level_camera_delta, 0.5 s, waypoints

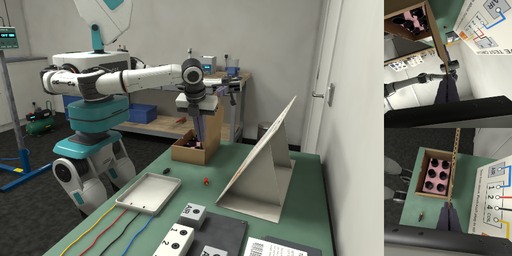R 36 345 876, 14 93 33, 93 -1 -37, 2. L 108 233 1079, -37 0 -93, 92 -15 -36, 2. Base. Camera 479, 0 33 94, 100 0 0

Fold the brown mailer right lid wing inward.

R500500500500500501498 L484506506485500461498 B500500500
